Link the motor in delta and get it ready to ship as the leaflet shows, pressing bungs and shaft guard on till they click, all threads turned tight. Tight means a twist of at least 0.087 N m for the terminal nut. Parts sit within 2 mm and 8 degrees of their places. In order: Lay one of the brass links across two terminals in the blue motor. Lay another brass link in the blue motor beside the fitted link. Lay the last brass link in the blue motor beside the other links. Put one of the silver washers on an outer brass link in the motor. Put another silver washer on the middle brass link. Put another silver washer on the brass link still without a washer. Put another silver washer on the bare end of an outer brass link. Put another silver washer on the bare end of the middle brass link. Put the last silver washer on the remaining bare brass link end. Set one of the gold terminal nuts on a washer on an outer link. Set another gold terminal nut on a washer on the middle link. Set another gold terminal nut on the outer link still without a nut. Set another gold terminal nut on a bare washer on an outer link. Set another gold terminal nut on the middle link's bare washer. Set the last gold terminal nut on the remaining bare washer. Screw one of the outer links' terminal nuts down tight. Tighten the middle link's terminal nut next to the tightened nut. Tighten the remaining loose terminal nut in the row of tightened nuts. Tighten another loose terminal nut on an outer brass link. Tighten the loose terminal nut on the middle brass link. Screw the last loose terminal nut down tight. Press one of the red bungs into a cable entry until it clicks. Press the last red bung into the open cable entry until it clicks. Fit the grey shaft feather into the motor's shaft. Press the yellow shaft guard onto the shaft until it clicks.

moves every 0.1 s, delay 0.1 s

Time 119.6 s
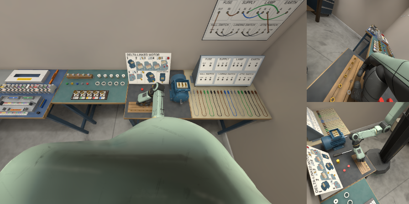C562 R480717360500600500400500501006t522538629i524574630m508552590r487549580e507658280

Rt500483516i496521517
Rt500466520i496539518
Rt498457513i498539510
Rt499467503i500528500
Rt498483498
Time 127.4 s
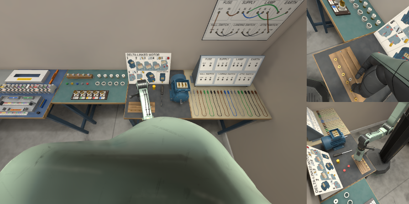C562 R479708358520588457463547580010t519536650i521578651m508553590r487548580e499658277

Rt500460499i498539498
Rt501470497i500530496
Rt500482496i501515496
hold
Ri500503499
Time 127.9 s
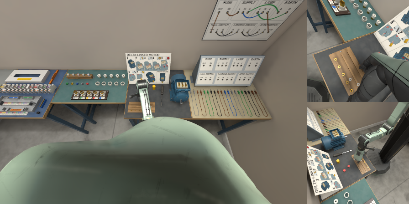C562 R479708358520588457463547580078t520489648i520621650m508553590r487548580e499658277

hold
Rt500501500i500499500
R500500500501503500500t500505501i500494500
R501499500502507499500t500508501i500491500
R501499499502510498500t500510501i500491500
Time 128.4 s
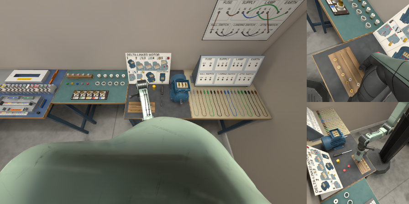C562 R479708358519589458466546582075t520490648i520616651m508553590r487548580e499659277

R500500499503512498500t500510500i500491499
R499501499504514498500t500511500i500490500
R500500499504515497500t500511500i500490495
R500499499504515497500t500509499i500490490
R500500499504515498500t500510493i501490485
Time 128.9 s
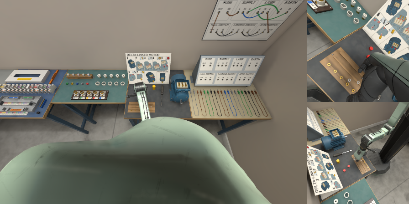C562 R478708358512591459490542590050t520507649i520600647m508553590r487548580e499660273

R500500499504516498500t501511485i502491485
R500500499504516497500t502511482i502491491
R500500499504516497500t502508487i502491496
R500500498504516497500t501508494i501490500
R500501498504516497500t500509498i501490500
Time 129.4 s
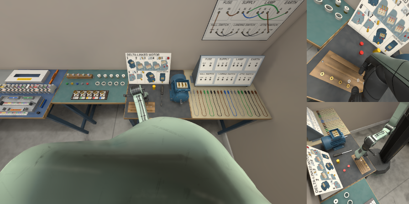C562 R478708357504593464520534592025t522523630i523584631m508553590r487548580e498661269

R499502499504516497500t500508499i501495500
R499502499504516497500t500506500i501496500
R500502499504516497500t500506500
R500503498504516498500t500499500i500499500
R500503498504517498500t500499499i500496499m500500497r500500497
